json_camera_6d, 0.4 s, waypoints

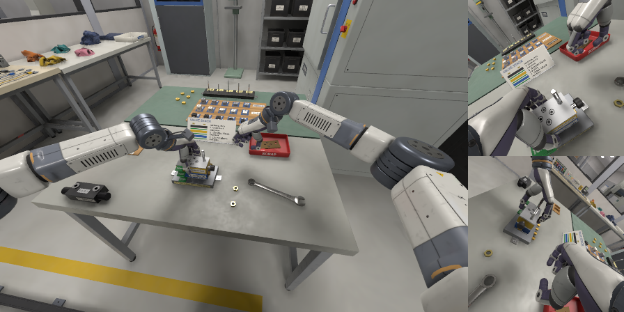R 51 -29 676, 0 73 68, -95 -21 23, 16, tips 17 26 106, 17 69 107, 6 44 74, -10 40 66, -21 39 60. L -151 26 644, 18 79 58, -23 61 -76, 66, tips 15 -6 125, 21 -87 126, 4 -87 126, -13 -87 122, -27 -89 109. Base. Head -2 43. Camera 533, 0 -73 -68
{"right": {"position": [0.051, -0.029, 0.676], "rotation": [-0.309, 0.650, -0.694, -0.951, -0.209, 0.227], "gripper": 0.016, "thumb": [0.017, 0.026, 0.106], "index": [0.017, 0.069, 0.107], "middle": [0.006, 0.044, 0.074], "ring": [-0.010, 0.040, 0.066], "little": [-0.021, 0.039, 0.060]}, "left": {"position": [-0.151, 0.026, 0.644], "rotation": [0.957, -0.004, -0.289, -0.226, 0.610, -0.759], "gripper": 0.066, "thumb": [0.015, -0.006, 0.125], "index": [0.021, -0.087, 0.126], "middle": [0.004, -0.087, 0.126], "ring": [-0.013, -0.087, 0.122], "little": [-0.027, -0.089, 0.109]}, "base": [0.000, 0.000, 0.000], "head": [-0.043, 0.749]}

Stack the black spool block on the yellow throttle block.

{"right": {"position": [0.051, -0.029, 0.676], "rotation": [-0.309, 0.650, -0.694, -0.951, -0.209, 0.227], "gripper": 0.016, "thumb": [0.017, 0.025, 0.106], "index": [0.017, 0.068, 0.107], "middle": [0.006, 0.044, 0.074], "ring": [-0.010, 0.040, 0.065], "little": [-0.021, 0.039, 0.059]}, "left": {"position": [-0.152, 0.019, 0.637], "rotation": [0.957, -0.004, -0.289, -0.226, 0.611, -0.759], "gripper": 0.070, "thumb": [0.015, -0.004, 0.125], "index": [0.021, -0.090, 0.126], "middle": [0.004, -0.090, 0.126], "ring": [-0.013, -0.090, 0.122], "little": [-0.027, -0.089, 0.109]}, "base": [0.000, 0.000, 0.000], "head": [-0.043, 0.749]}
